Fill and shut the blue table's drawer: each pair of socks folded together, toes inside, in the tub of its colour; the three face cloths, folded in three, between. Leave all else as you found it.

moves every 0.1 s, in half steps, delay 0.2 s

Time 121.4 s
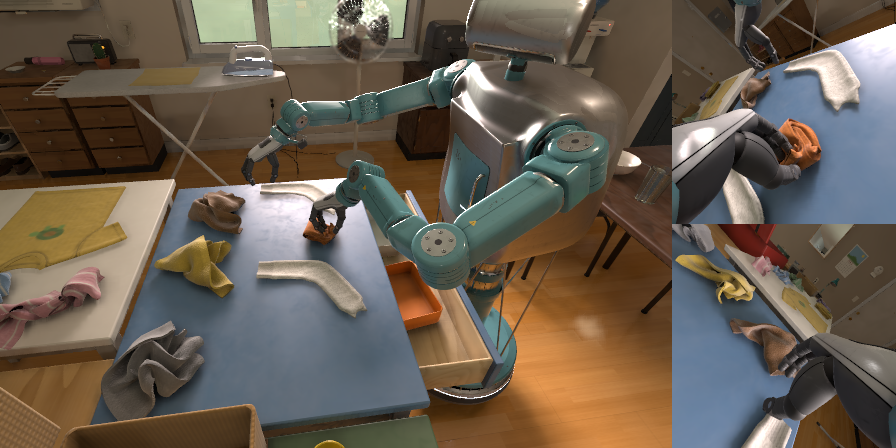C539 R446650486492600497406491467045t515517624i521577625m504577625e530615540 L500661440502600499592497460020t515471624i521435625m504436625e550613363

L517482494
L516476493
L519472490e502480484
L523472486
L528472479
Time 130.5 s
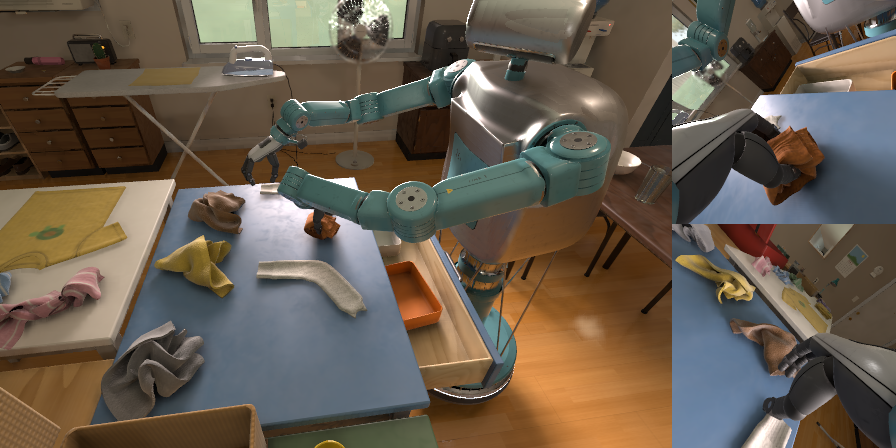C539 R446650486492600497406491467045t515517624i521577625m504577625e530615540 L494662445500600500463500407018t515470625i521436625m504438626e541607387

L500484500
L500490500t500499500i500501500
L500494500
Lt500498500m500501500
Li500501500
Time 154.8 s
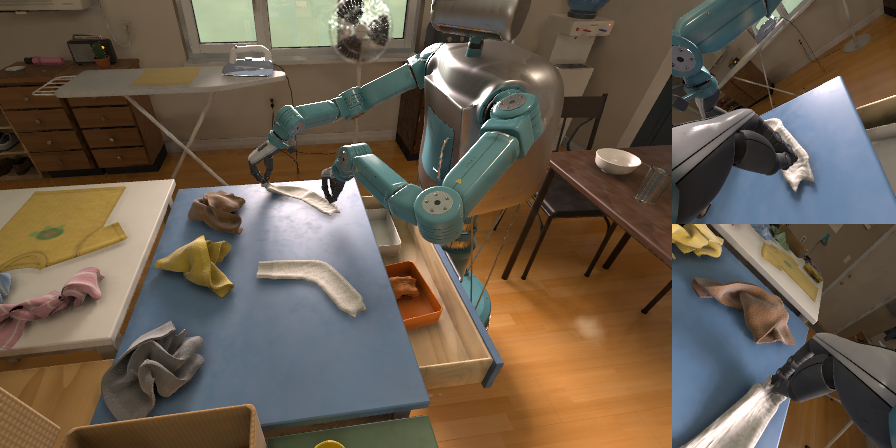C539 R444659500501600500400501490000t513542624i522547625m504550626e517617556 L501659475498600502561503421000t513453623i522452625m504453625e556614394

Lt503483493i498514494m500505498
Lt502495497i500507497m500501499
Lt502501499i502503499m500499500
Lt501504500i501500500m499498501
Lt500502500i500501500
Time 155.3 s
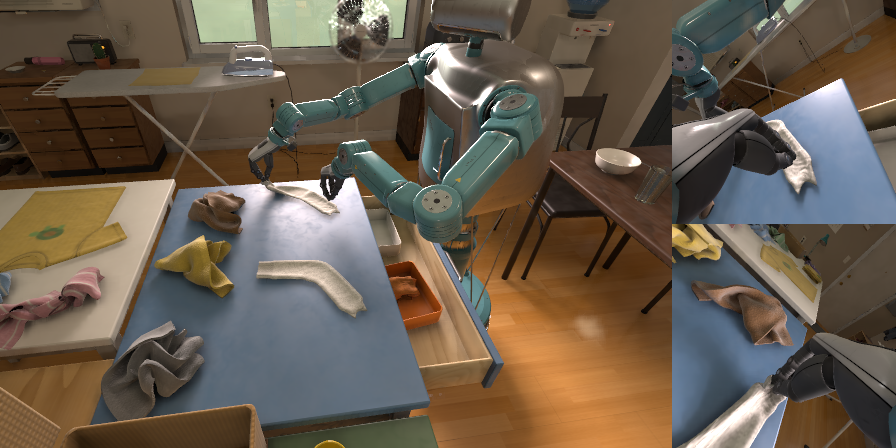C539 R444658500501600500400501490000t513542624i522547625m504550626e517616557 L501658476498600502561503421000t513452623i521449626m503451625e556613395

Lt500502500i500501500
L497502501t500506501i500498501m499496501
L496506500t500513501i501490501m499489501
L492510499500498500500t500517501i501486501m500489500
L490514498498496499500t501513501i500488500m501489500
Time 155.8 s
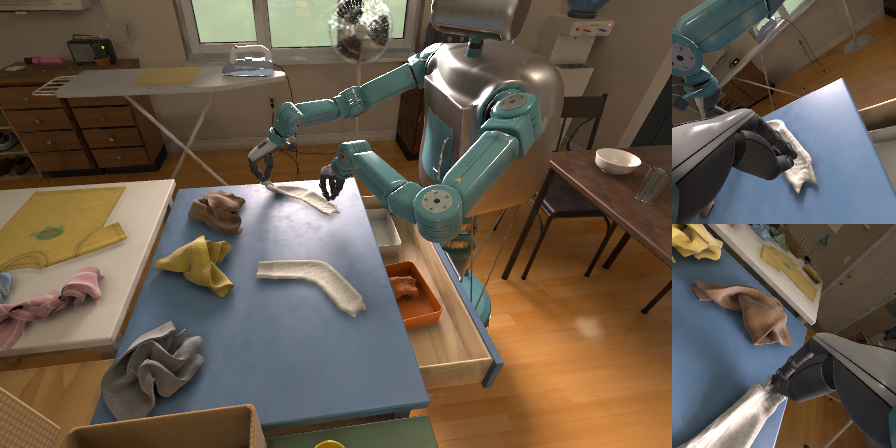C539 R444658500501600500400501490000t513542624i522547625m504550626e517616557 L501658476498600502561503421000t513456622i523448626m502448626e556613395

L489516500498496499500i499491499
L492516499499496497500i499496499
L496516500t501500500m501499500
L498516499
L498516499i499501499
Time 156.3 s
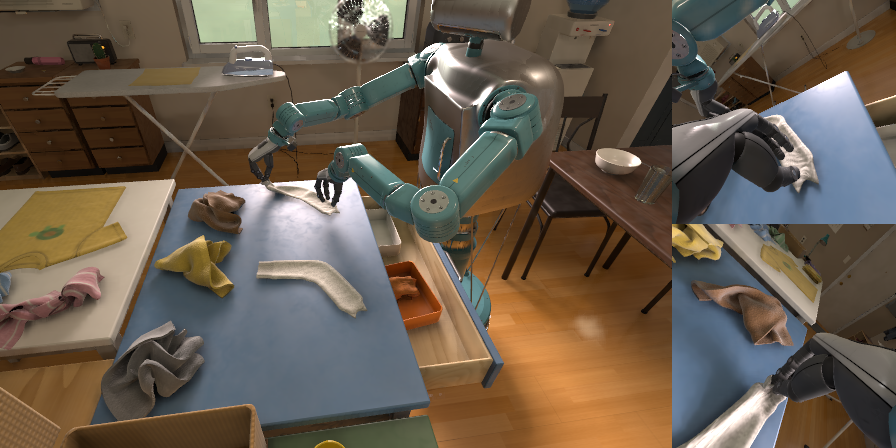C539 R444658500501600500400501490000t513542624i522547625m504550626e517616557 L499661475499600501563501423023t514472624i522434627m503434626e555615396

L500516500
L500516500t501499500m500501499
L500514500t501499501
L500510500
L500506500t500501500i500501500
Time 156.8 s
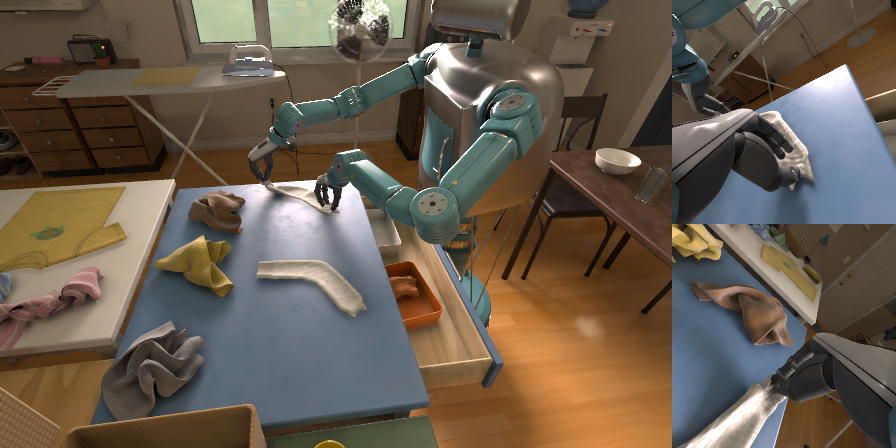C539 R444658500501600500400501490000t513542624i522547625m504550627e517616557 L498666475499600501563501423022t515472624i521435625m504435626e555616397

Lt500496499i500504499m500503500
L500502500t500493498i500506499m501504499
Lt500494499i500504499m501503499
Lt500498500m500501500
Lt500501500
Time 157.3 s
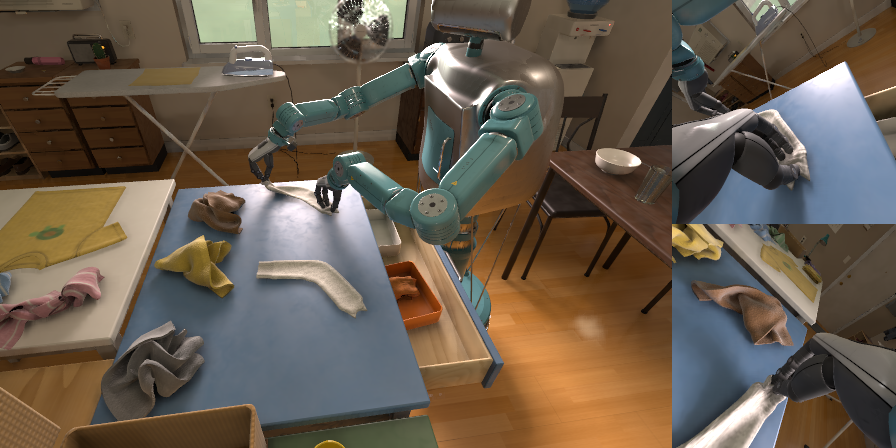C539 R444658500501600500400501490000t513542624i522547625m504550627e517616557 L498667475499600501563501423015t515468623i521439625m504438625e556617397

Lt500502501i500499501
Lt500499500i500501500m500501500
Lt501487496i499509498m500505499
Lt503473489i499518493m501510496
Lt504469484i499521490m501512495
Lt504473486i499519491m500509496
Li499520490
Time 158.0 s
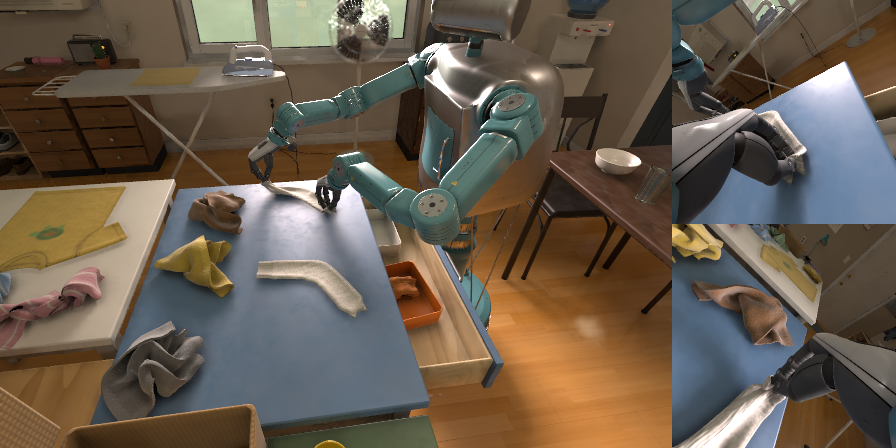C539 R444658500501600500400501490000t513542624i522547625m504550627e517616557 L498667475499600501563501423000t516458621i521445623m504444623e556617397

Lt504473485i499521490m500507497
Lt504472484i499522489m501508497
Li498523489
hold
Lt504471484i498523489m500508497
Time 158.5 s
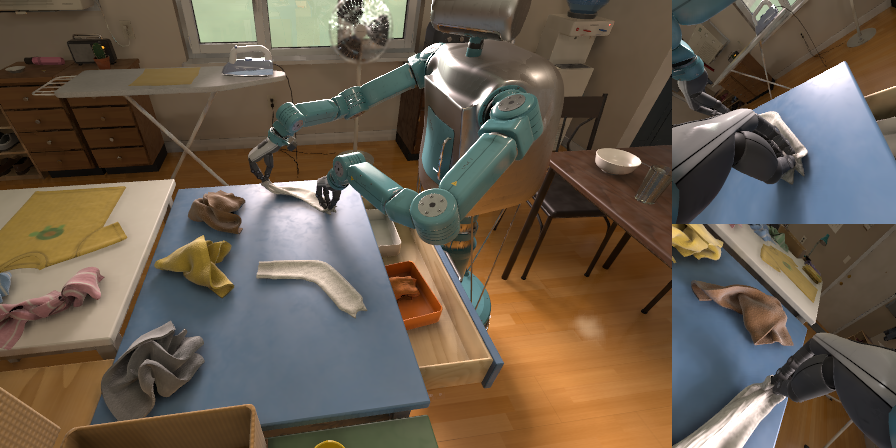C539 R444658500501600500400501490000t513542624i522547625m504550627e517616557 L498667475499600501564501423000t516457621i521445624m505448622e556617397

hold
Li498524488m500508496
Lt504470484m501509496
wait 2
Lt505470483i498525487
Lm500510495
L500502500
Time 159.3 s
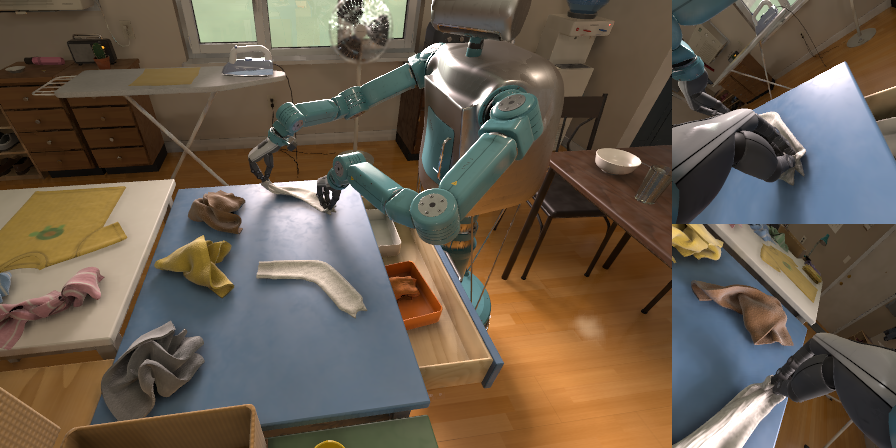C539 R444658500501600500400501490000t513542624i522547625m504550627e517616557 L498667475499600501563501423000t515456622i521445625m505449623e556617397

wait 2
R500498500 L500498500
R500496500 L499494502
R500492500 L500484504500502500500
R501486503 L500476504
R503482503 L500470504500504500500e490480498
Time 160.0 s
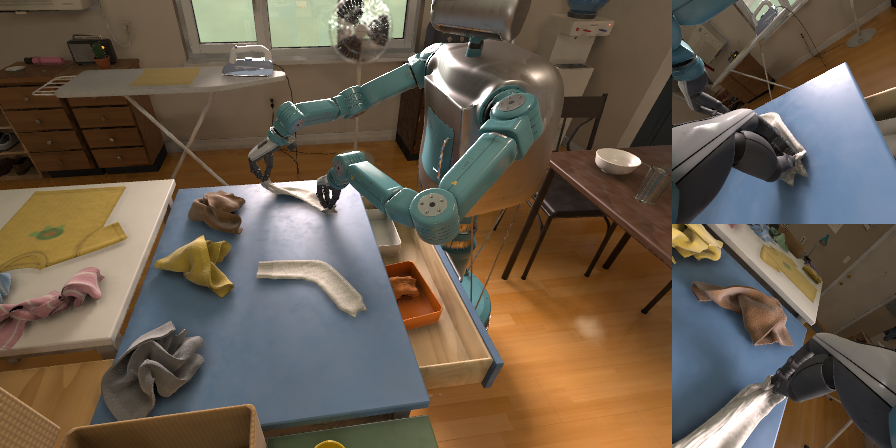C539 R444657500501600500400501490000t513542624i522547625m504550627e517616557 L498666475500600501563501423000t515456622i521445625m505449624e555617397

R504480502 L501466507t505470483
R503478499 L501462507500502500500
R503476499 L501460507500502500500
R503470499 L501456507i498526487
R504468502 L503450510
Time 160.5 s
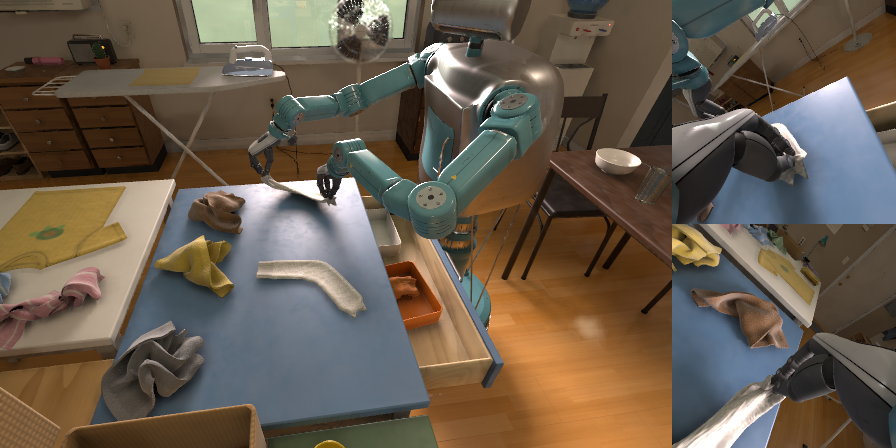C539 R445652500501600500400501490000t513542624i522547625m504550627e516615558 L499657477499600501561501421000t515456622i521445625m505449624e553613397

R504464502 L501444509
R504464502e491480507 L501446509t505469482
R502472501 L501458507m500511494
R500482500 L502474505
L501488503
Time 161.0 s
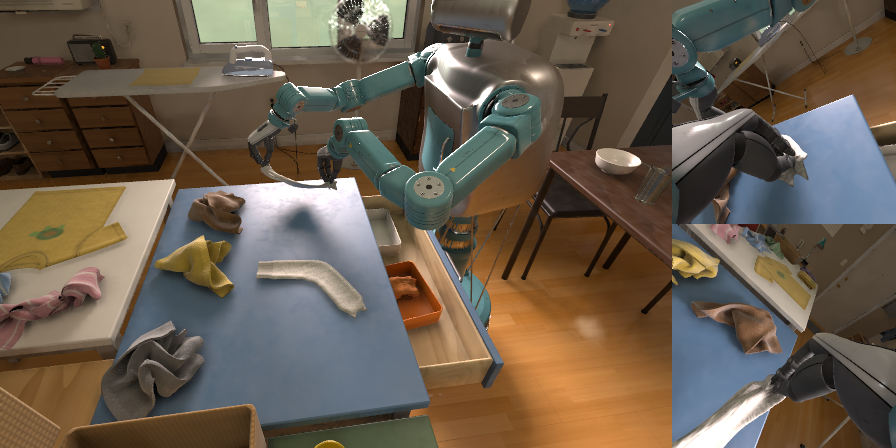C539 R446643500501600500400501490000t513542624i522547625m504550627e515611558 L499644479499600501561501421000t515456622i521446625m505449624e550607398

R500496500
hold
hold
hold
hold
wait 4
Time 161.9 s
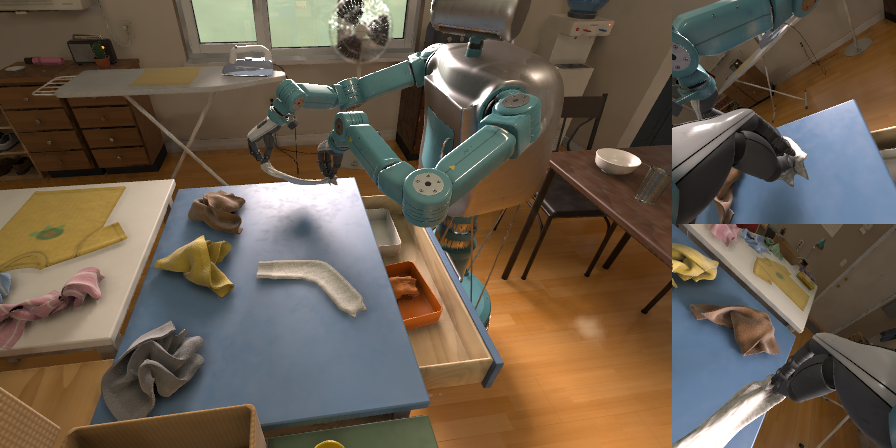C539 R446642500501600500400501490000t513542624i522547625m504550627e514610559 L499642480500600501561501421000t515456622i521446625m505449624e549606398

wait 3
B500502500
B500508500
R501500498 B500517500
B500527500
B500536500
B500545500
B500552500
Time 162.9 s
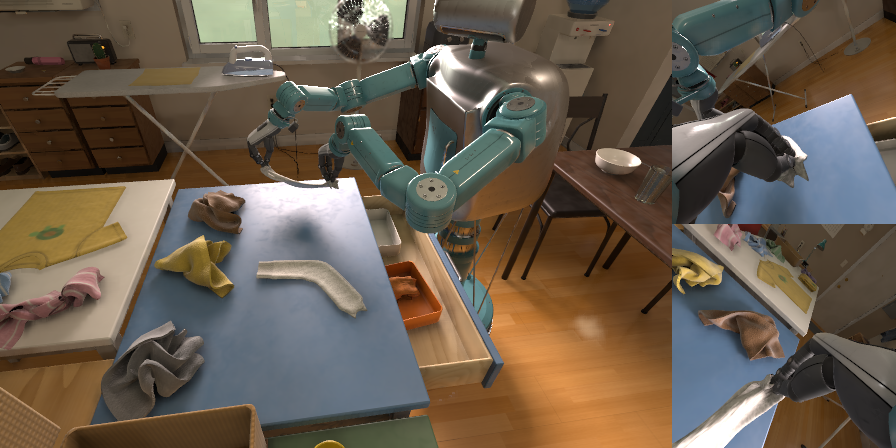C539 R447642494501600500400501490000t513542624i522547625m504550627e515610552 L500642473500600501561501421000t515456622i521446625m505449624e550606391

B500557499
B500561499
B499564500
B499566500
B500566500
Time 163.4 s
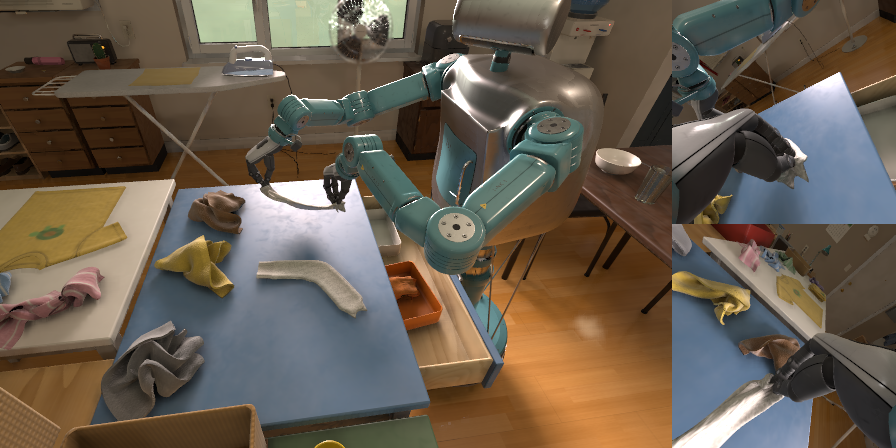C539 R452642465501600500400501491000t513542624i522547625m504550627e520610523 L505642444500600501561501421000t515456622i521446625m505449624e555606362

B500564500
B500560500
B500555499
B500550499
B500543500
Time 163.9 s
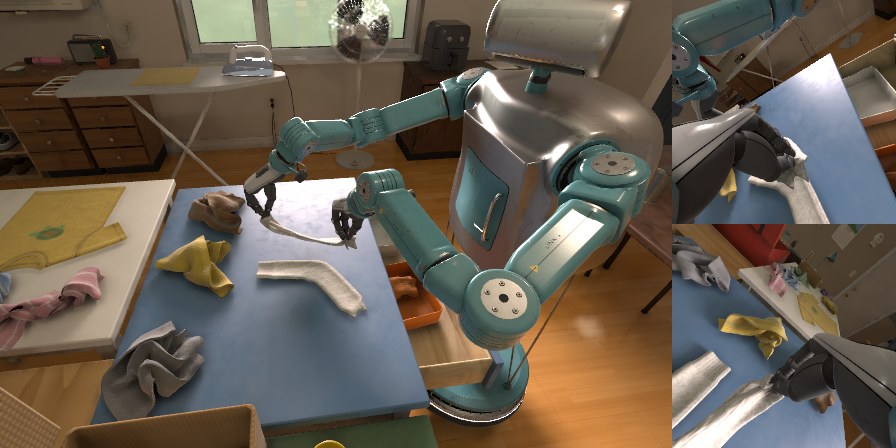C539 R458642429501600500400501491000t513542624i522547625m504550627e526610487 L511642408500600501561501421000t515456622i521446625m505449624e561606326

B500534500
B500525500
B500515500
B500506500
hold
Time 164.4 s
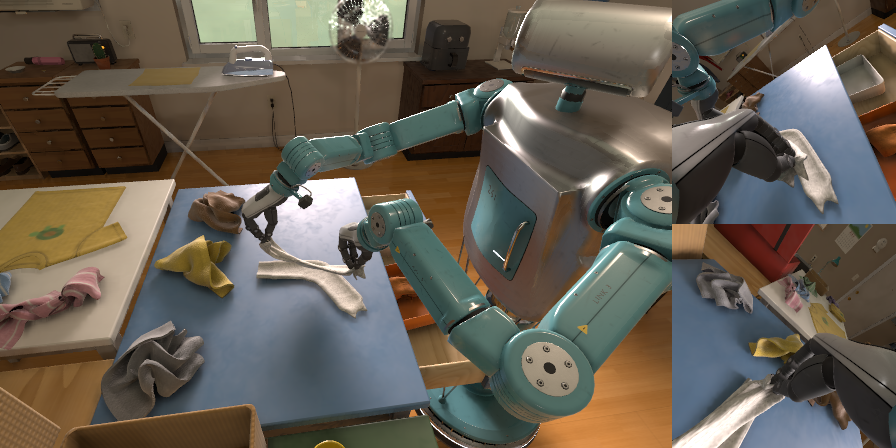C539 R462642407501600501400501491000t513542624i522547625m504550627e530610465 L515642386500600501561501421000t515456622i521446625m505449624e564606305

hold
hold
hold
hold
hold
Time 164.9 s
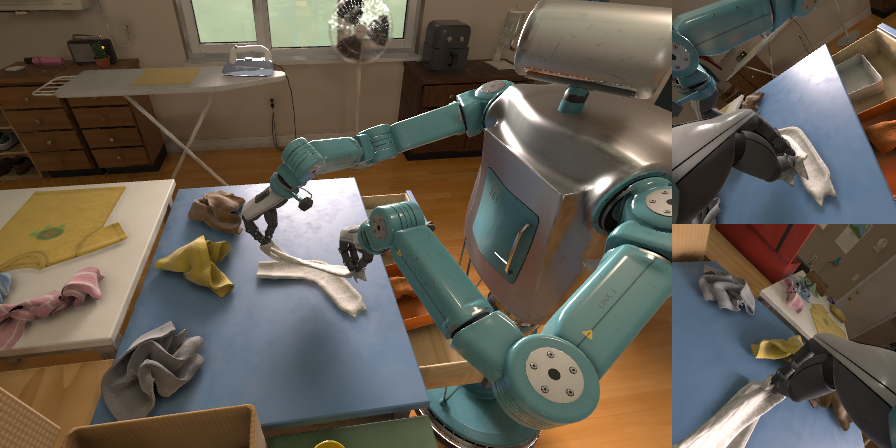C539 R462642406501600500400501491000t513542624i522547625m504550627e530610464 L515642385500600501561501421000t515456622i521446625m505449624e565606303

hold
hold
hold
R501506507 L500506504
R502512516 L502512512
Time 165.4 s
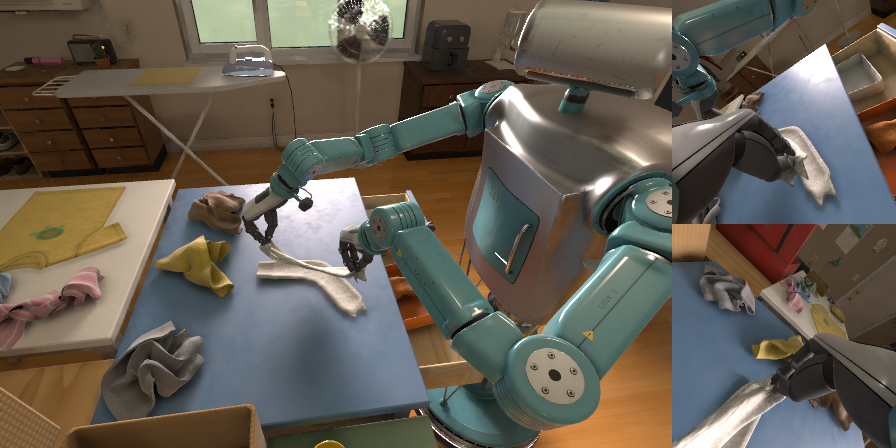C539 R462642406501600500400501491000t513542624i522547625m504550627e530610464 L515642385500600501561501421000t515456622i521446625m505449624e565606303

R502524531500502500500 L503524519500502500500
R504532538500504500500 L504532523500504500500
R502536533500504500500 L502536520500504500500
R500536522 L501536513
R501536509500502500500 L500536504500502500500
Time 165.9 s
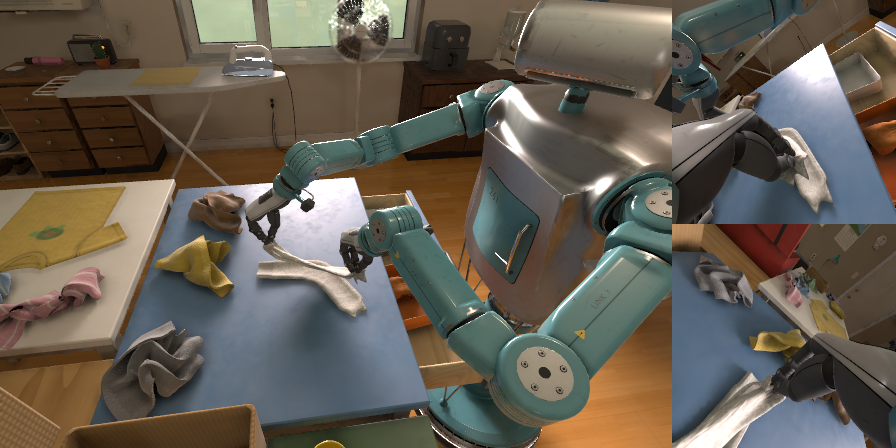C539 R463646412501600500400501492000t513542624i522547625m504550627e532613469 L516646389500600501560501420000t515456622i521446625m505449624e564608305

R500536500 L499536497
R498534495 L498534495
R497534492 L497532492
R496530490 L496530490
R496526490 L496526490
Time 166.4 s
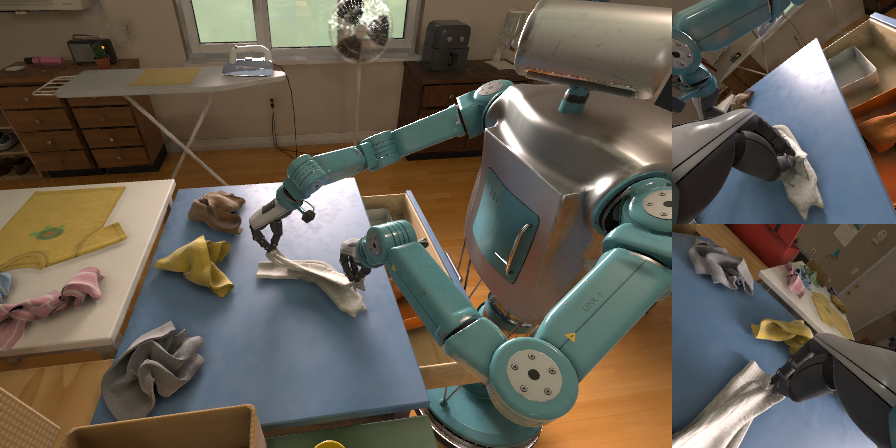C539 R462656414501600500400501493000t513542624i522547625m504550627e534618471 L516656390500600501558501419000t515456622i521446625m505449624e565613307

R496524490 L496524488
R494522487 L494522487
R493520484 L493520484
R493518484 L493518484
R496512490 L496512490
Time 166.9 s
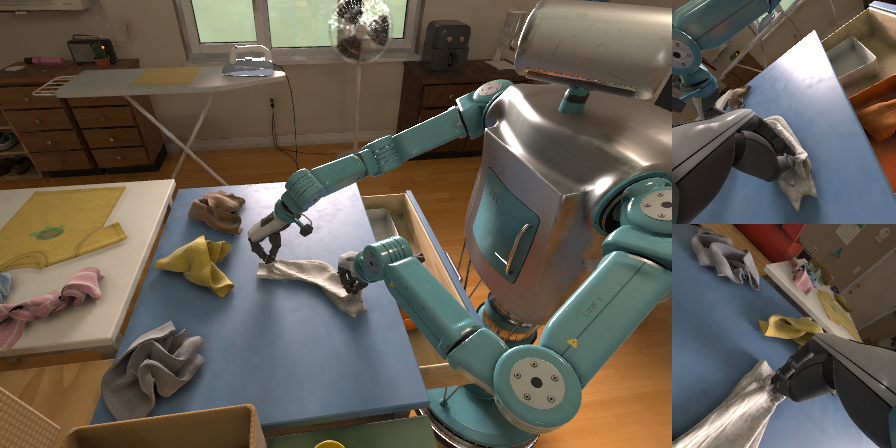C539 R461663411501600500400501493000t513542624i522547625m504550627e534620467 L514663387500600501558501419000t515456622i521446625m505449624e567616306

R497506492 L496508494
hold
hold
hold
hold
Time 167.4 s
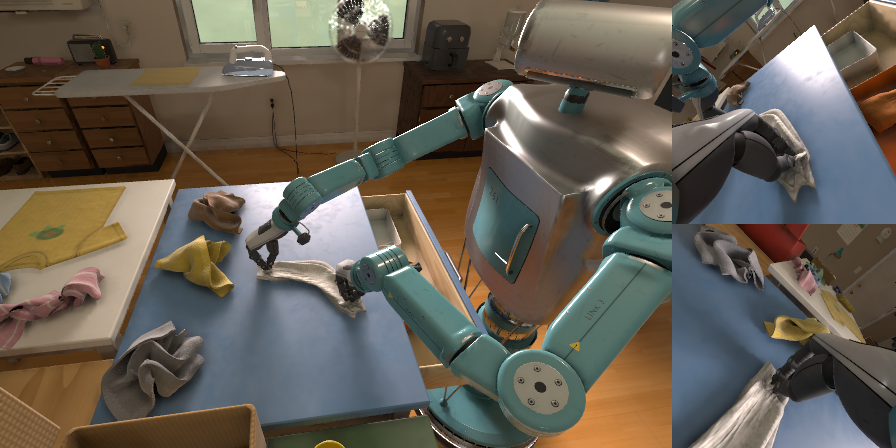C539 R460665408501600500400501493000t513542624i522547625m504550627e535619463 L513666384500600501558501419000t515456622i521446625m505449624e568617305

hold
R499502502 L499498502
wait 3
Rt507535481i497479488m501486491 Lt504473485i498523488m499508495
Rt504516492i499497498m500499496 Lt502489495i499509495m499498499
Rt503493499i501514502m500514500 Lt500510501i500493499m499488501
Rt503484501i500519501m500517500 L503500499t500518503i500488500m500484502
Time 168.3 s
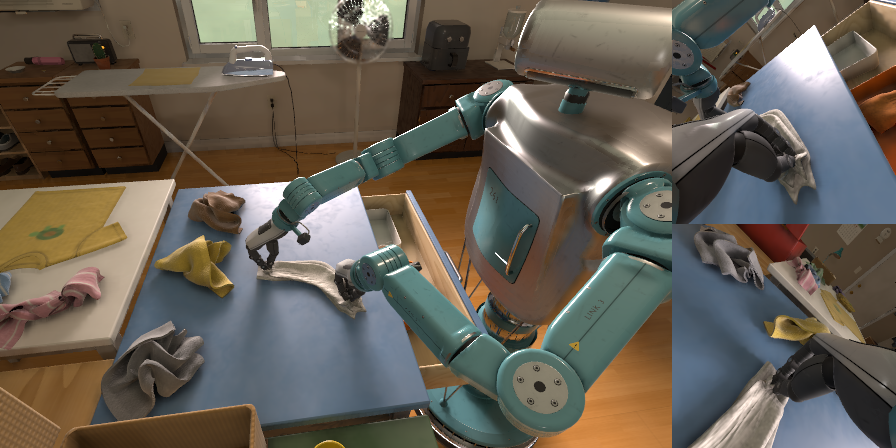C539 R460666409501600500400501493000t513542624i521547625m504550626e535620463 L513665385500600501558501419000t515456622i521446625m504449624e568616305

Rt503481501i499519499m500515499 Lt500521503i500487500m500485501
Rt501488501i499510499m500507499 Lt500512502i500492501m500493501
Rt500496500i500503500m500501500 Lt500503500i500498500m500499500
hold
R497500501t500501500 Li500501500
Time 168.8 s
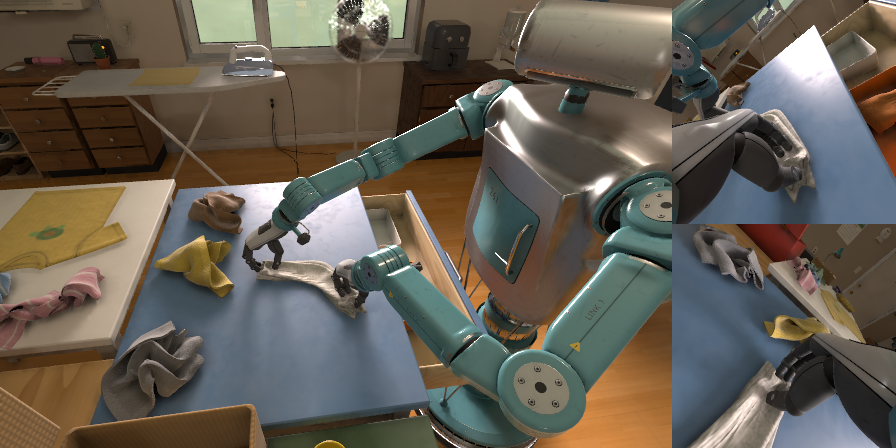C539 R460666409501600500400501493028t515525624i521568625m504568625e535620463 L513665384500600501558501419028t515475625i521432625m504431625e568616305

R496500500i500499500 L502502496
R494500500 L502502494
R492500499 L504502495
R492500499 L504500495
R494500500 L505500493
R494500500 L503500493
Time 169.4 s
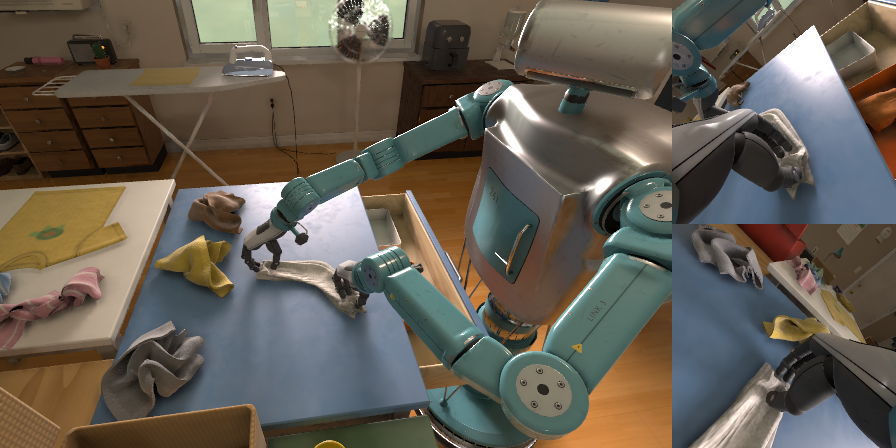C539 R459666409501600500400501493026t515526624i521567625m504567626e534619462 L514666384500600501558501419026t515474624i521433625m504432625e569617304

R494500500 L504502495
R496502500 L503502497
R496502498
R498500499 L501500498
hold
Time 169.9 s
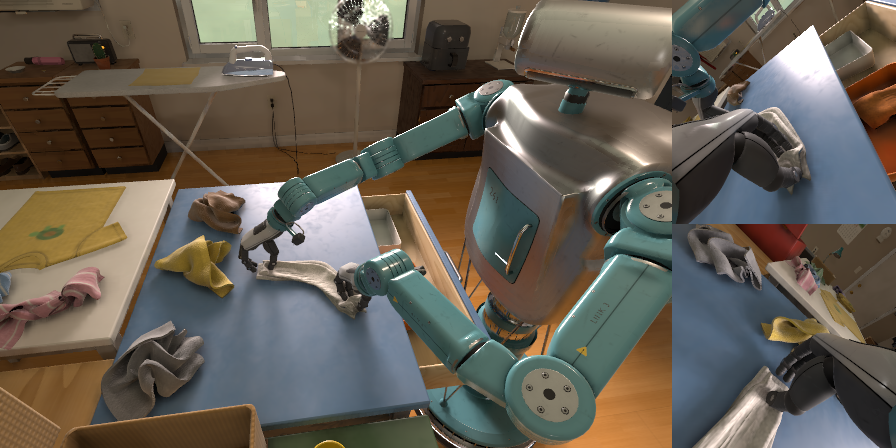C539 R457666409501600500400501493026t515526624i521567625m504567626e534618461 L515666382500600501559501419026t515474624i521433625m504432625e570617303

hold
hold
R498496499 L500496500
R496492500 L500492500
R494482500 L501486498
R494474500 L501482498
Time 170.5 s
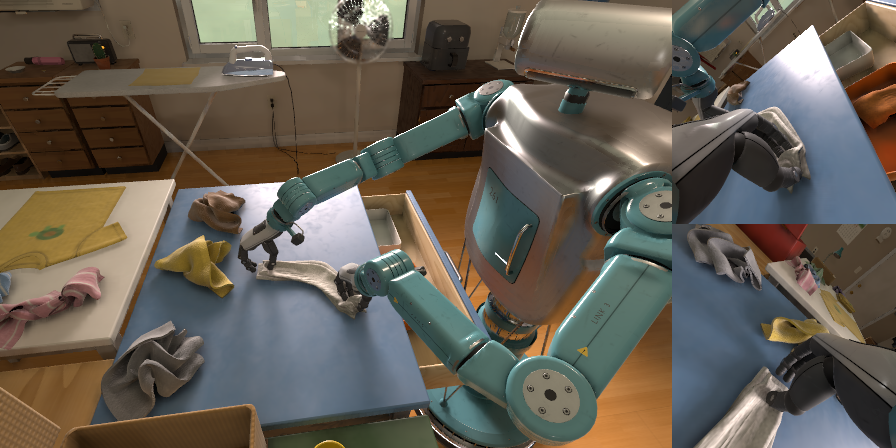C539 R457666408501600500400501493026t515526624i521567625m504567626e534618461 L515666382500600501558501419026t515474624i521433625m504432625e570616303

R496472500 L501482498
R498476506 L500484500
R500480517 L500488500
R499480530 L499490502
R498482549e496496546 L499490502
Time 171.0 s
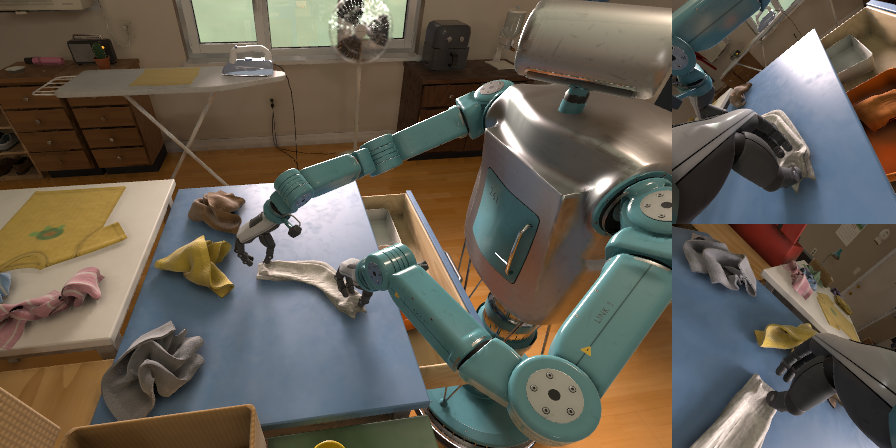C539 R455660409501600500400501493026t515526624i521567625m504567626e533615461 L515662382500600501558501419026t515474624i521433625m504432625e570615302

R499484560 L499490502
R500486574 L499494502
R501488578 L499496502
R500492563
R501496541
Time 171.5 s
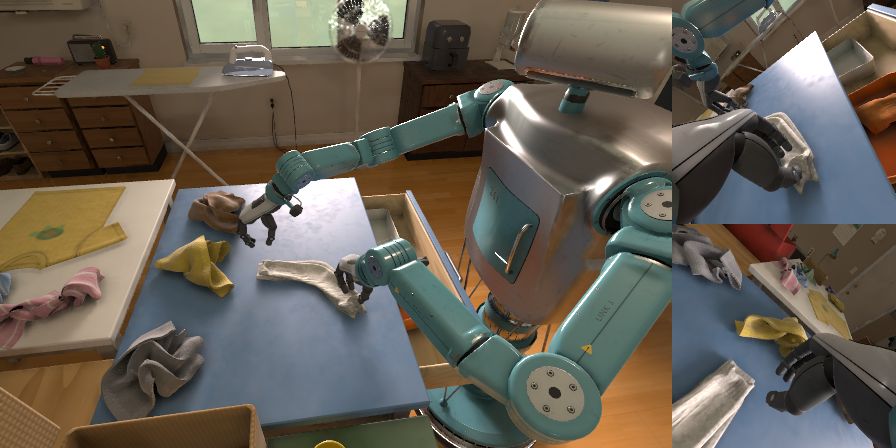C539 R455655422501600500400501494026t515526624i521567625m504567626e533615473 L515659382500600501558501419026t515474624i521433625m504432625e569614302

R501498520
hold
hold
hold
L499504502
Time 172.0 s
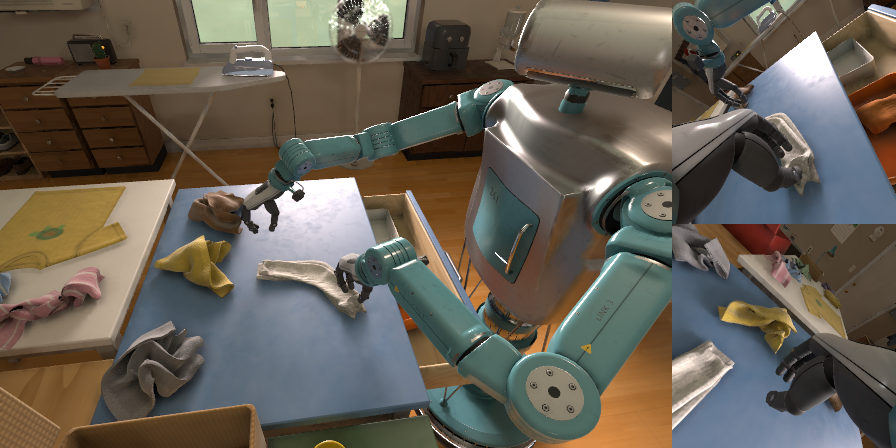C539 R455654432501600500400501493026t515526624i521567625m504567626e534616481 L515659382500600501558501419026t515474624i521433625m504432625e569614302

L497508501
L497516501501500503500
L499524502
L499526502502500501500
L499522502e502504501
L500518500
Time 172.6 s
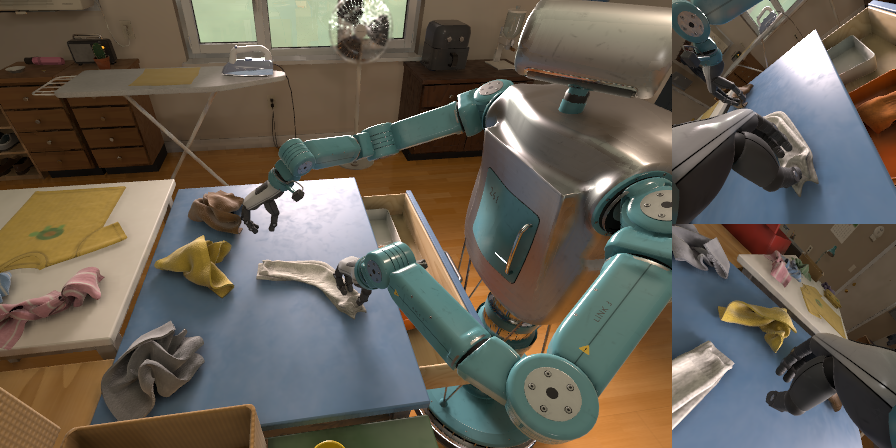C539 R455654432501600500400501493026t515526624i521567625m504567626e534616481 L514662383499600501558502419026t515474624i521433625m504432625e570615303

L500516500
L500512500
L500506500
L500504500
hold
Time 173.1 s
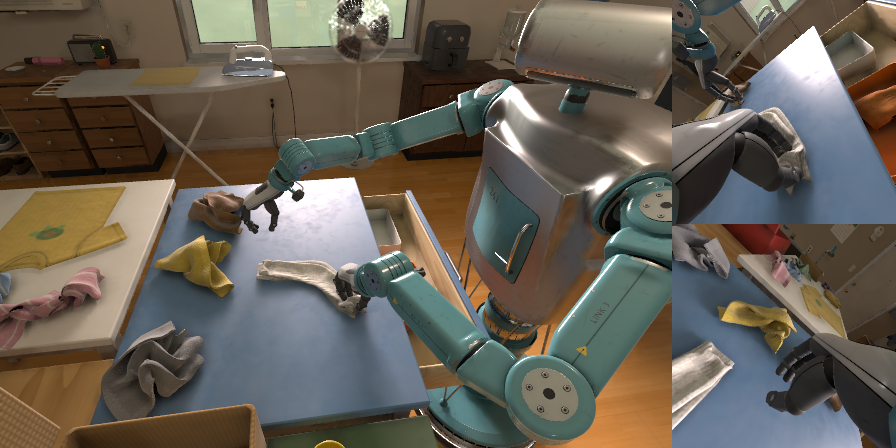C539 R455654432501600500400501493026t515526624i521567625m504567626e534616481 L514667383499600502558503419026t515474624i521433625m504433625e570617303

hold
L500502500500500500500t500498500i500502500m500502500
Lt500496500i500504500m500504500
Li500504500
Lt500496500i500505500m500504500
Lt499496500i500505500m500504500
L500504500i500505500m500504500
